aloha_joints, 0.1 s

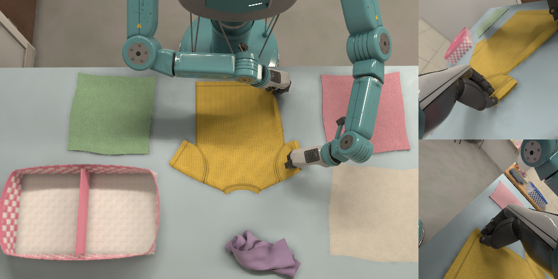R joints 70 11 -84 99 63 -58 -5, 379 109 796, 0 -2 -100, 0 100 -2, 1, tips 15 36 125, 21 51 126, 4 53 125. L joints 67 23 -44 53 82 -78 -69, 610 176 796, 0 0 -100, -14 99 0, 8, tips 15 -34 125, 21 -58 125, 4 -56 125. Torso joints 239. Base. Camera 843 -85 2042, -23 0 -97, 0 100 0
[1.174, 0.398, -0.774, 0.920, 1.423, -1.360, -1.200, 0.08, 0.015, -0.034, 0.125, 0.021, -0.058, 0.125, 0.004, -0.056, 0.125, 1.225, 0.184, -1.468, 1.723, 1.108, -1.015, -0.088, 0.01, 0.015, 0.036, 0.125, 0.021, 0.051, 0.126, 0.004, 0.053, 0.125, 0.239, 0.000, 0.000, 0.000]

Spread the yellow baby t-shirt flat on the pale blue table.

[1.174, 0.391, -0.775, 0.909, 1.422, -1.358, -1.203, 0.00, 0.015, -0.039, 0.125, 0.021, -0.054, 0.125, 0.004, -0.050, 0.125, 1.220, 0.189, -1.469, 1.720, 1.108, -1.010, -0.096, 0.00, 0.015, 0.041, 0.125, 0.021, 0.047, 0.125, 0.004, 0.048, 0.125, 0.239, 0.000, 0.000, 0.000]
